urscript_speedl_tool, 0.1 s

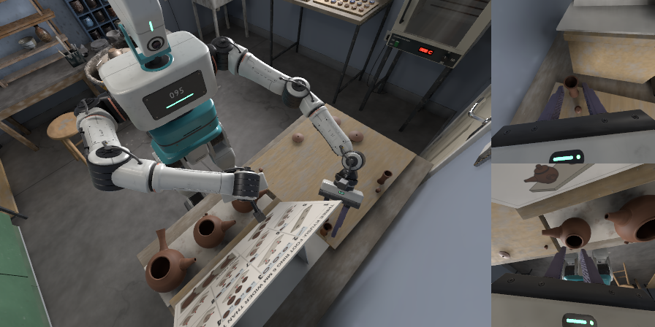R -74 687 336, -14 90 40, -95 0 -32, 36. L 211 795 223, -31 71 -63, -90 0 44, 47. Base. Camera 836, -7 84 54, 100 9 0

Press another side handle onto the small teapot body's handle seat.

speedl(in_tool([0.000, 0.000, 0.000, 0.00, 0.00, 0.00]), a=5) # right
rq_move(183) # right
speedl(in_tool([0.000, 0.000, 0.000, 0.00, 0.00, 0.00]), a=5) # left
rq_move(242) # left
set_base([0.000, 0.000, 0.00])
